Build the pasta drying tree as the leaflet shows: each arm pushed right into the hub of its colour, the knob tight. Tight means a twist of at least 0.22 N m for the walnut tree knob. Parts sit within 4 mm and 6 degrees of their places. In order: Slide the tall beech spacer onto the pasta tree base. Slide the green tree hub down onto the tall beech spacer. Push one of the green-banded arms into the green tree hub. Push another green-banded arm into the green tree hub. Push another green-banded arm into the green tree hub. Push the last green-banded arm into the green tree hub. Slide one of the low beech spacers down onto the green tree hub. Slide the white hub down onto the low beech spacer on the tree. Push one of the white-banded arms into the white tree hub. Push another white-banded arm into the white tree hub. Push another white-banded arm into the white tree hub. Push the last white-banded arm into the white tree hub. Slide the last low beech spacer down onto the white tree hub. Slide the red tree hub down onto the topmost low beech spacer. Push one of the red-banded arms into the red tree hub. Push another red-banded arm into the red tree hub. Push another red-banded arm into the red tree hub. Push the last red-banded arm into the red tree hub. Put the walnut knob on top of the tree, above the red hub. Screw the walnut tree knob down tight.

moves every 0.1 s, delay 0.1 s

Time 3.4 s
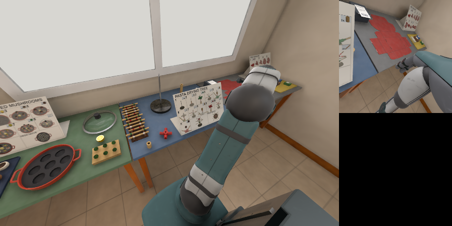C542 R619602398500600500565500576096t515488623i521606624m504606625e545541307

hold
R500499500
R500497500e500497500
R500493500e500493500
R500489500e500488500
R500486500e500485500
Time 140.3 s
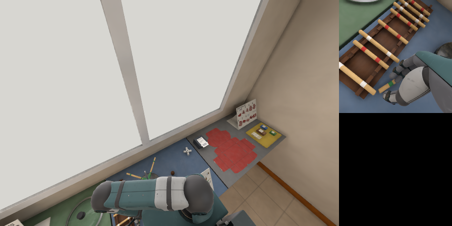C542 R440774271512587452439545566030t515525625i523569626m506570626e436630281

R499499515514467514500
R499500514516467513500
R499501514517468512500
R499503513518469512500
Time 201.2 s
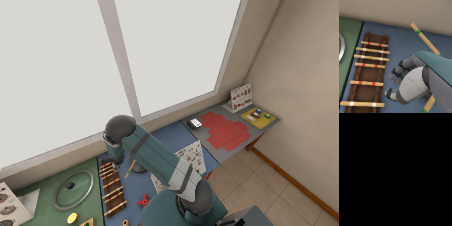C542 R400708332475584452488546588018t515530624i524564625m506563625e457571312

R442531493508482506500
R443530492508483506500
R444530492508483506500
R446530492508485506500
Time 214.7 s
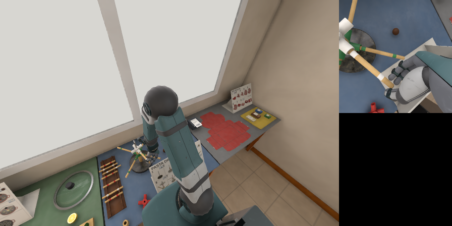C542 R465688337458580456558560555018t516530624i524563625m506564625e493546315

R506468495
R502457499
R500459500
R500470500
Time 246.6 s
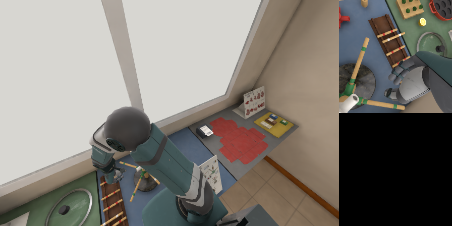C542 R426679313530581550450558436018t515530625i524563625m507563625e472549292

R476539448500467496500
R477540449500468496500
R477541450500469497500
R478542451500470497500
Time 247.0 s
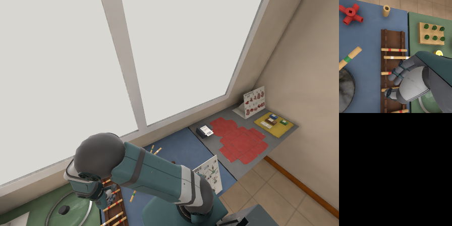C542 R413697290506580560493560421018t515530625i524563625m507563625e453564279

R478542454500472497500
R478543455500473497500
R479542458500475497500
R480539461499477497500
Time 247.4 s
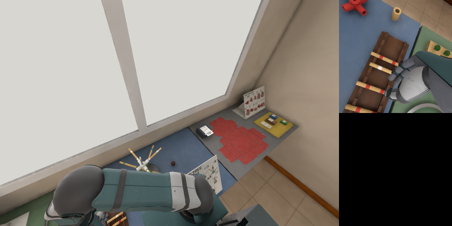C542 R403714271487580558527559424018t515530625i524563625m507563625e443582266

R484531471499482498500
R489521481499488499500
R495511492
R499504498500498501500
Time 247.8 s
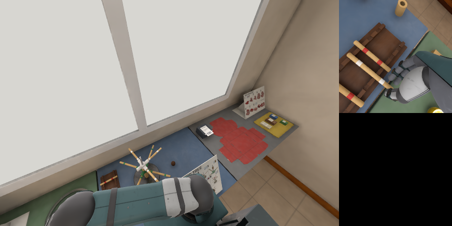C542 R397725260477581554545558432018t515530625i524563625m507563625e440593260

hold
hold
R500499500500500500500
hold
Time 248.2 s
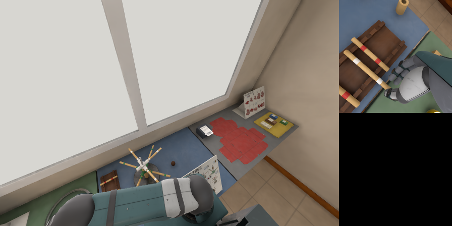C542 R396726260476581553545558432018t515530625i524563625m507563625e440593260

R500505501
R499515503
R498520505500501500500
R497518506500502500500
R498511505
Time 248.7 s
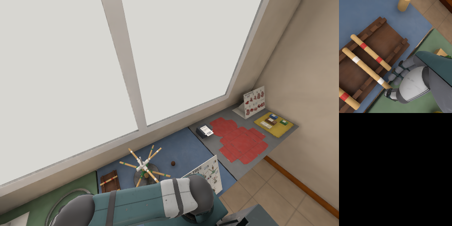C542 R396731261477581554545558432018t515530625i524563625m507563625e439599261

hold
hold
R500500500t500506499i500496500m500495500
hold
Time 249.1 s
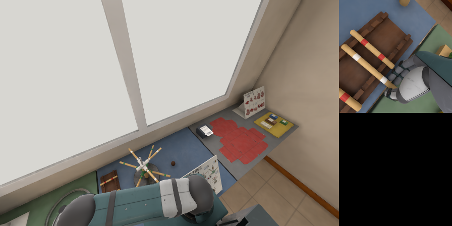C542 R395733262477581554544558431016t515531625i524562625m507562625e438600261

Rt500505500i500496500m500495500
Rt500503500i500496500m500495500
Rt500500499i499500500m500499500
Rt501504498i499499499m499498498
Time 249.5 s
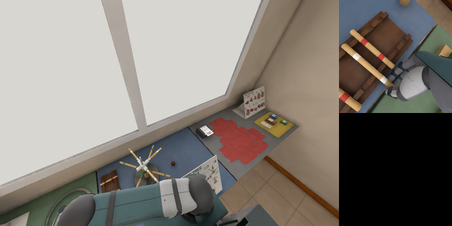C542 R395733262477581554544558431010t515534625i524559625m507558626e438600261

R500499500t501509497i499498499m499497498
R500493500t501510497i500496499m499496498
R500488500m500496498
R500486500m500495498
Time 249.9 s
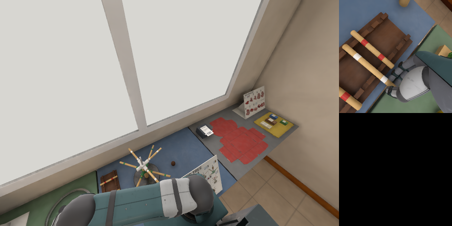C542 R395731262477581554544558431008t515536623i524559625m506558625e439598261

R501489500
R500493500
hold
hold
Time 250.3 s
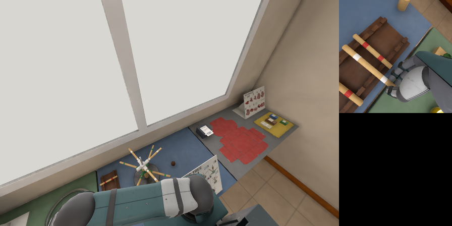C542 R395728262477581554544558431008t515536623i524559625m506558625e439595261

hold
R506490507500498500500
R512478516499496501500
R517465525499494502500
R522458530499492503500
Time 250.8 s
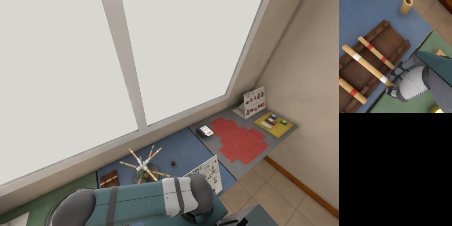C542 R398722266474581552546558433008t515536623i524559625m506558625e442585265

R524453532499491503500
R525451533499491502500
R525451534499492502500
R525451534500493502500
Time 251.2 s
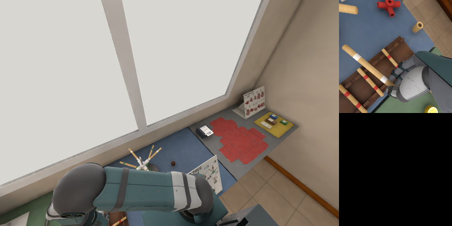C542 R408703279464581547552559438008t515536623i524559625m506558625e454564274

R524452533500493503500t500508498i499495498
R523453532500494503500
R520461528500495502500
R516471523500497501500
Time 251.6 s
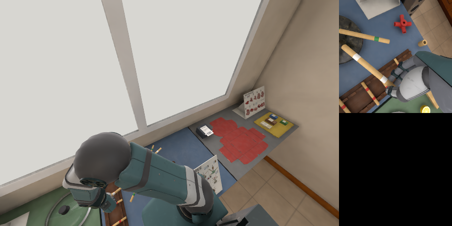C542 R416686291457579543554561443008t515536624i524559625m506558625e466551280

R513487518500500500500
R511499514500502500500
R507504508500502500500
hold
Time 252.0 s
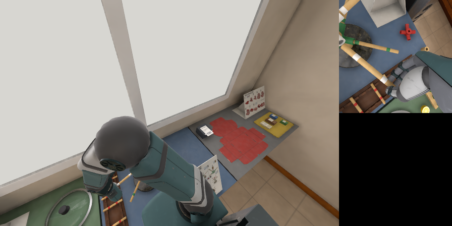C542 R422679299455578543554562444008t515536624i524558625m506558625e475545284

hold
hold
R500502500
R501503500
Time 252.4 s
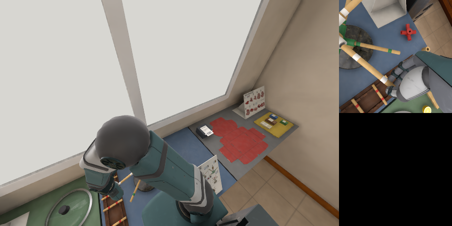C542 R423679299456578543554562443008t515536624i524558625m506558625e474546284

R501502500
R501501501
R502501504500501500500
R503501505
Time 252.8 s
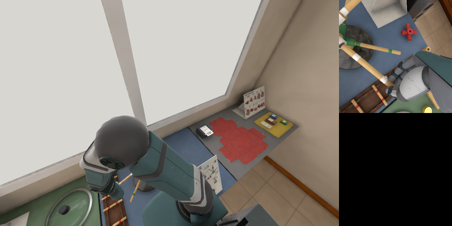C542 R423680300456578544554562443008t515536624i524558625m506558625e474546284

R502500503500501500500
hold
hold
hold
R504500502500499501500
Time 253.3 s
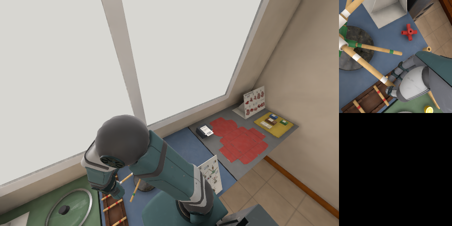C542 R424680301456578544553562442008t515536624i524558625m506558625e474546284

R507500503500498502500
R509500505
R508501507500500501500
R507501509500501501500
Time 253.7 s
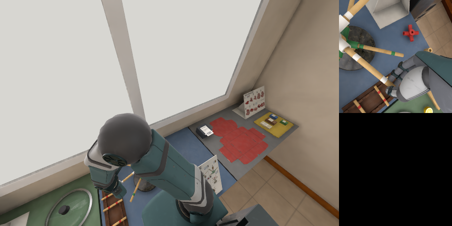C542 R426680302454577544553563444008t515536624i524558625m506558625e476545285

R505501509500501501500t499506498i499497499m500497499
R504500506t500502500i500499500m500499500
R502500502t500499500i500501500m500501500
Rt501497500i500503500m500503500
